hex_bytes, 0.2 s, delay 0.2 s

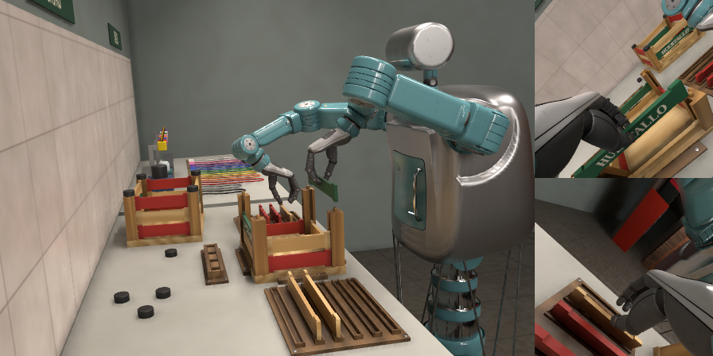R 36 405 1692, 10 99 2, 98 -10 17, 18, tips 16 31 124, 22 64 125, 4 63 125. L 129 280 1373, -6 100 -2, 98 6 17, 3, tips 15 -38 124, 21 -57 125, 4 -57 125. Base. Camera 1338, -1 19 98, 100 5 0

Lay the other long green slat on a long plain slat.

800800800800800800CFA800800800800800800800800800800800800800800800FFF800800800800800800800800800800800800
